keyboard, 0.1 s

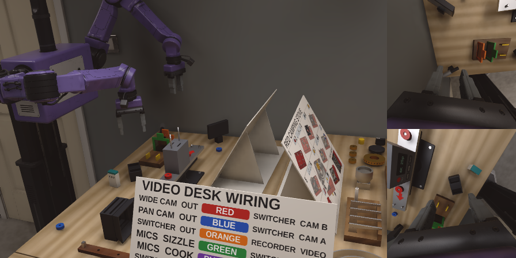R -273 547 1399, 1 100 0, -98 1 -19, 74. L -115 503 1743, 0 100 0, -63 0 -77, 39. Base. Camera 755, -3 37 93, 100 8 0

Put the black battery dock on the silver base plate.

R> a1 f22 w1
